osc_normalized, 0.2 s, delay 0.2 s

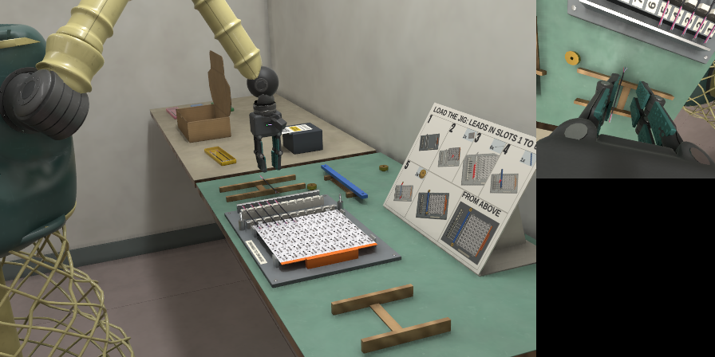R 614 -361 100, 0 -1 -100, -87 50 0, 30. Base. Camera -597 -1501 642, 68 65 -33, 67 -74 -7

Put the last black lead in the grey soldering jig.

[0.039, 0.045, -0.104, 0.000, 0.000, 0.000, 0.47, 0.000, 0.000, -0.001]
